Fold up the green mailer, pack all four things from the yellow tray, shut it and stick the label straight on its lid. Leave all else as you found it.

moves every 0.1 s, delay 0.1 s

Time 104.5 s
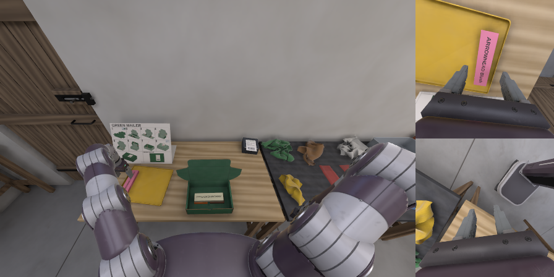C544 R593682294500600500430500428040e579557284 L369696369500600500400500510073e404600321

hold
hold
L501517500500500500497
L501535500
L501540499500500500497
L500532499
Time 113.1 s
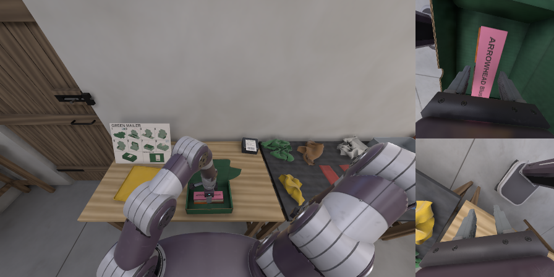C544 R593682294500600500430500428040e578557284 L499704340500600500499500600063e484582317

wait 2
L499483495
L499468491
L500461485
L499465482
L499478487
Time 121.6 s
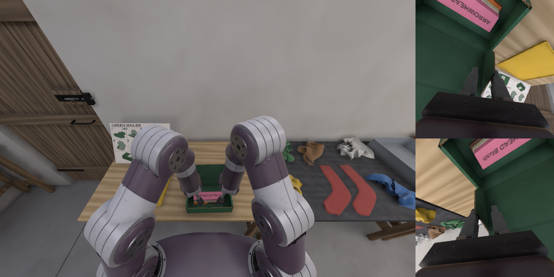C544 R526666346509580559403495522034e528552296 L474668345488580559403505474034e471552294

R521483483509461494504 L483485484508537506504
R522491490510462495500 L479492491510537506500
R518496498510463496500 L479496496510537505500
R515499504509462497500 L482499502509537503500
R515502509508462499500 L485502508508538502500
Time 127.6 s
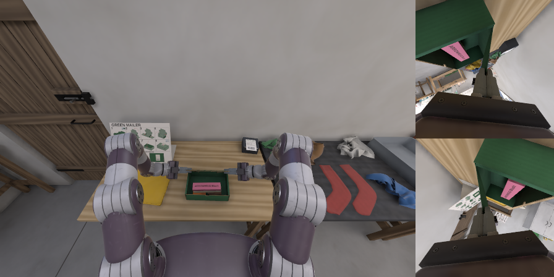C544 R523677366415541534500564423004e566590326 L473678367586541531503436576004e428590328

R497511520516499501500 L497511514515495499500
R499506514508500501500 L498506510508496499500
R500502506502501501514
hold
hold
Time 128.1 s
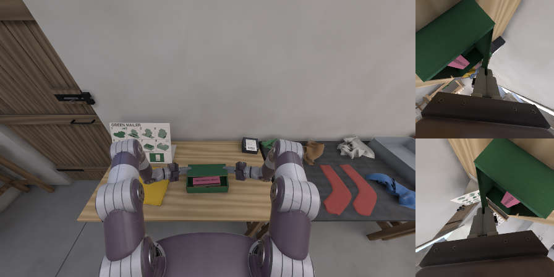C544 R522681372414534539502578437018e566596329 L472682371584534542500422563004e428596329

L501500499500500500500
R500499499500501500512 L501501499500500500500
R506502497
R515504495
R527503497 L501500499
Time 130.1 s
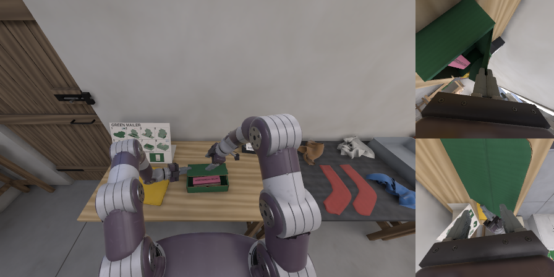C544 R493656364454588512502515401065e531557309 L472682371584534542500422562004e428596329

hold
R502499499
hold
hold
R500499498
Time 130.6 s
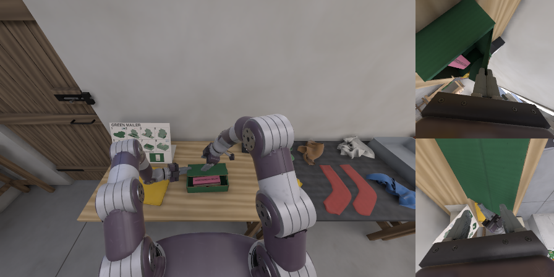C544 R492656363455588512501514401065e531557309 L472682371584534542500422562004e428596329

R501499497
hold
hold
hold
R501507496500498500500
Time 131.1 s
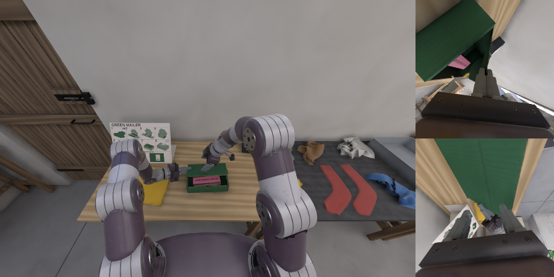C544 R492656363455588512501514401065e531557308 L472682371584534542500422562004e428596329

R502514492501496500503
R502515490
R502512490502499500500
R501512490
R501514491501500500500
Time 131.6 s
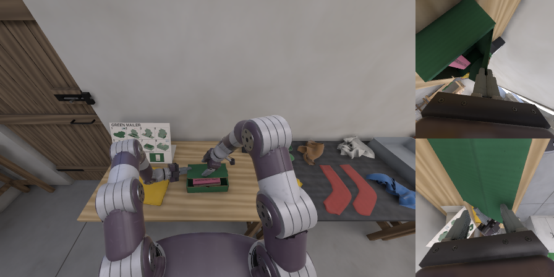C544 R493662359454588512505516401068e531558310 L472682371584534542501421562004e428596329

R501516493501500500503
R501517495502500500504
R501517497
R501516499501500500497
R501515500503500500500
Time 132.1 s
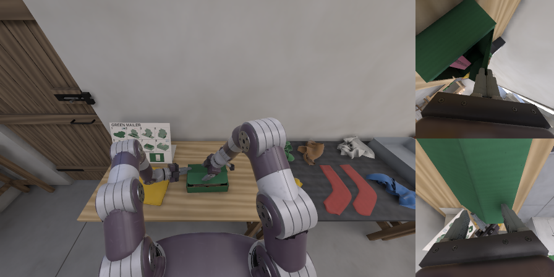C544 R493670358453587514504519402069e530562312 L472682371584534542501421562004e428596329

R501514502505500500497
R501513504505500499500
R501512505505500499497
R500511506505500500500
R500510508505500500496
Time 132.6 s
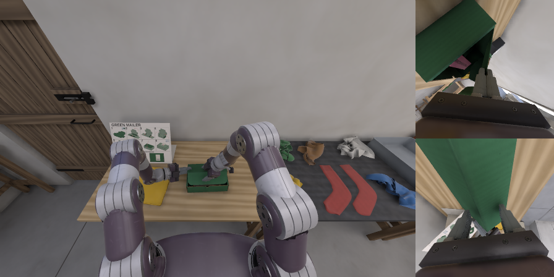C544 R493676360453586521505526404062e529567314 L472682371584534543501421562004e428595329

R500508510505500500500
R501506510505500500500
R501503504
R501499498500500500505
R500495493498500500500
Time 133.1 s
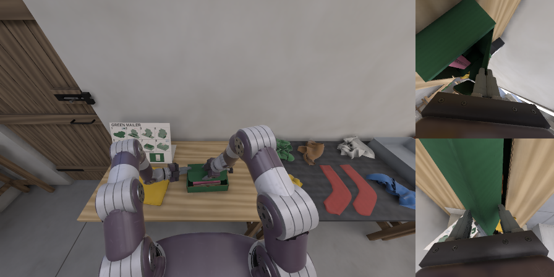C544 R493678363453585525505531405063e529570315 L472682371584534543500422562004e428595329

R501493491496500500503
R501492492496501500500
R501494494497501500500 L501499498499501499514
R500496497499500500500
hold
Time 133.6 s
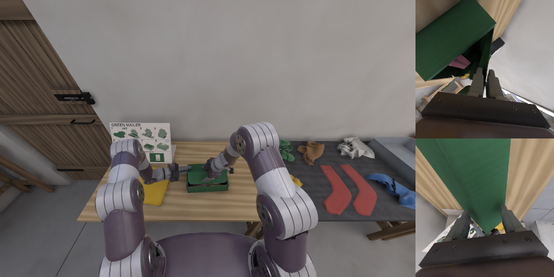C544 R493676360454586520504525403066e529566314 L472682371584534542500422563018e428595329

hold
R500500499 L500500498500500499512
L494502496
L486504494
L473503495
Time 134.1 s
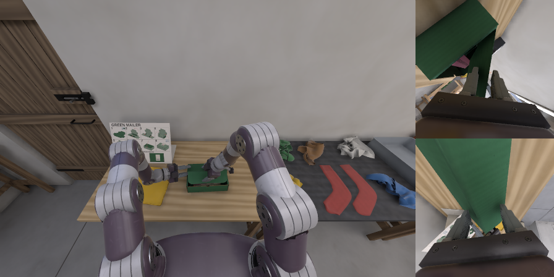C544 R493676360454586520505525403066e529566314 L469683370584533542499423563030e425597328

L467501496
L476500498
hold
hold
hold
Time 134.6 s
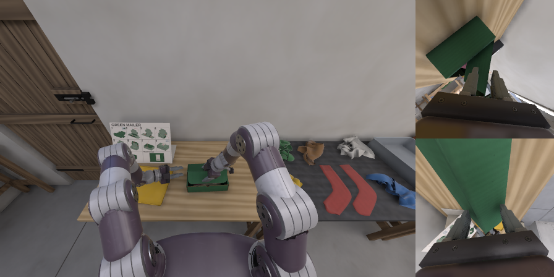C544 R493676360454586520505525403066e529566314 L460684369585533542499422563030e419598326

L501499499
hold
L500498498
L501498497
L501498498
hold
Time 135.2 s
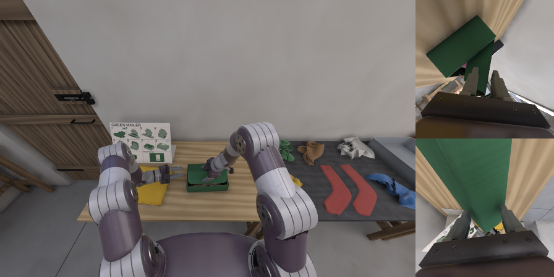C544 R493676360454586520504525403066e529566314 L460683369584533542499423563030e419598326

hold
L502501515492498504497
L504504530484495509496
L505504538480493511497
L504503538479493511500
L503503537479493511497
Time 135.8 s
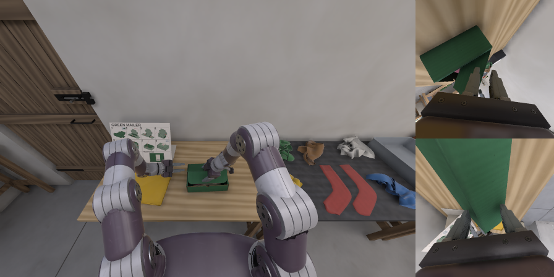C544 R493676360454586520504525403066e529566314 L461685381577551538502439579024e427593330

L504503537479493512500
L505503536480493512497
L508503533481493511500
L516506525484494510497
L526509518487495508500
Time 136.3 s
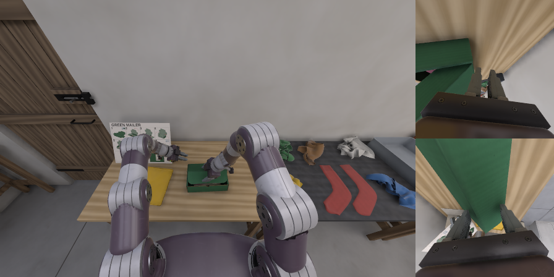C544 R493676360454586520504525403066e529566314 L464687400561576522501471596015e438598335

L537512509490496506497
L545515502492496505500
L550516498493497505497
L549516497493497504500
L541519490495498503497
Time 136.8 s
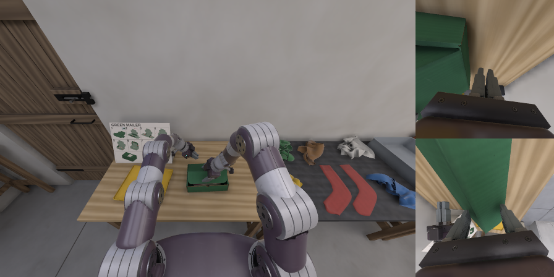C544 R492676359454586520504525403066e529566314 L485695403552585512497488599009e454608338

R499499500 L531522484496499502500
R499499501500499500500 L517515484498499501497
R498500501 L506505488
R498503503502500500500 L500499493
R499506505504500500497
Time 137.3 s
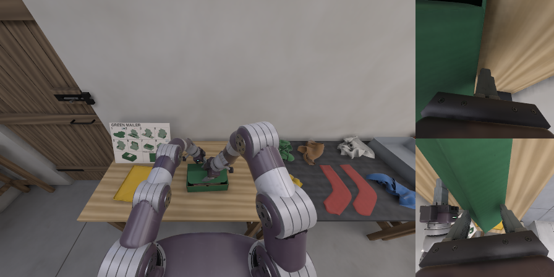C544 R492676360453586520505525403066e528567314 L496702397549587509495493600000e460609337

R499507507505500500500
R500507508505500500497
R500504508505500500500
R500503508505500500497
R500502506
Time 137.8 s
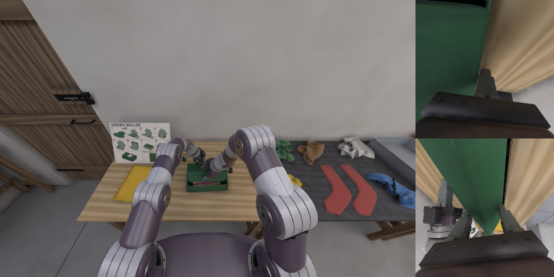C544 R492679364453584526505532405058e528571315 L496702397549587509495493600000e460609337

R500501503502500500497
hold
R500499501501500500497
hold
R500500501502500500500
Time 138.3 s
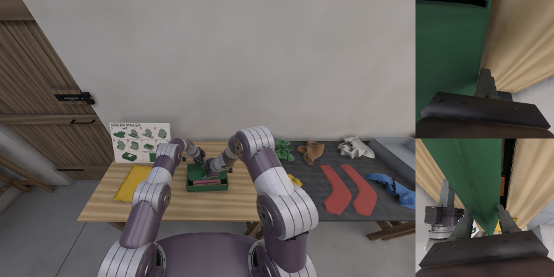C544 R492679365453584527505533406055e528571315 L496702397549586509495493600000e460609337

R500505498507500501500
R500510496512500501500
R500514494514500501500e499518488 Le500500500
R500515494514500501500
R500515495514500500500
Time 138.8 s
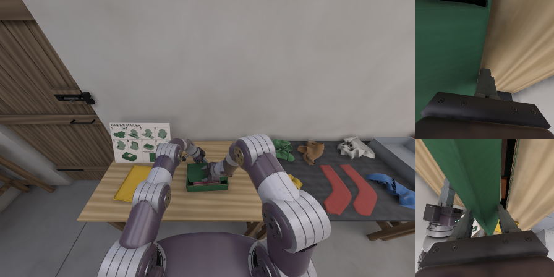C544 R492684363452578540505548412054e528578310 L496702397549586509495493600000e460609338

R500514497513500500500
R500508498509500500500
hold
hold
hold
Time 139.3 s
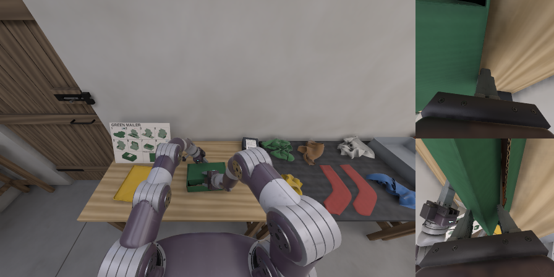C544 R492689361452571552505561421054e528583307 L496702397549586509495493600000e460609338

R498495499487500500503
R498491498475500499500 L499498498
R499492498472500498500 L492486506
R499496498475500498519 L482473515
R501501493482500498500 L467470511
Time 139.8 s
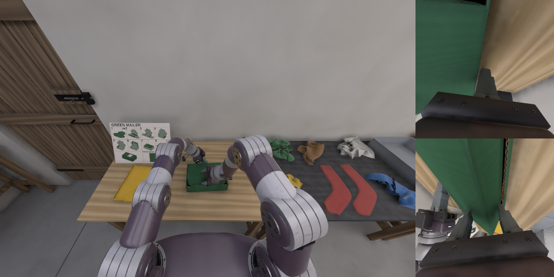C544 R491686361453584527505533406072e527575317 L494698399549586509495493600000e457607338

R501506487490500499509 L454474501
R501512484 L449478493
R501516485 L449479489
R501517490 L452481482501500499500
R501516494 L455483474502501498500
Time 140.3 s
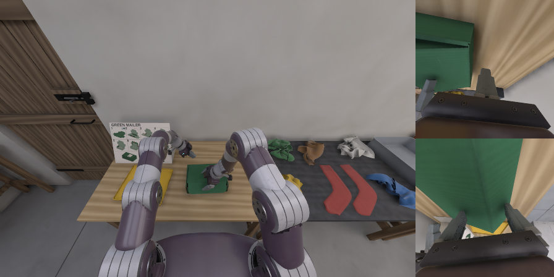C544 R492691356454587517505521402086e527578320 L470686399550586509494492600000e443595335

R501514496 L460485466503501498500
R501511497 L465486462503501498500
R501508497 L477490472502501498500
L491496488
hold
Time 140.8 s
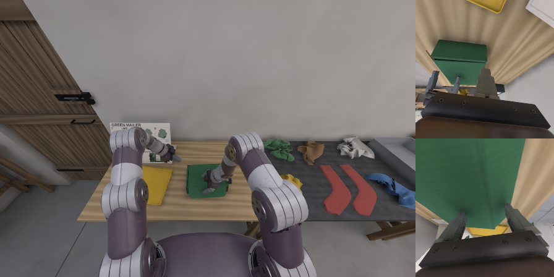C543 R492696356453587518505523403086e527582322 L453679385554583513495487599000e433583329

hold
hold
hold
R500483499 L511508518499500501500
R500461501497500499497 L522516536497499502500
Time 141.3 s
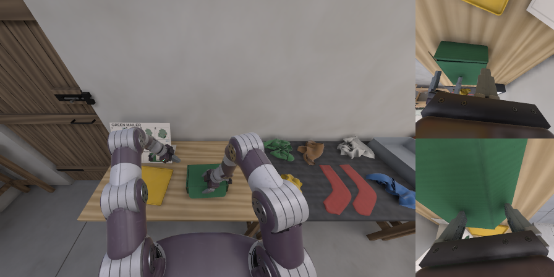C543 R492695355453587518505523403086e527579321 L453680385553584513495488599000e434585330

R500447504499500500500 L530520539497499503500
R500445503500500500497 L535519531498499502500
R499443501502499501500 L543517519
R499447501 L549516509500499501500
R500466500501500500500 L553516504
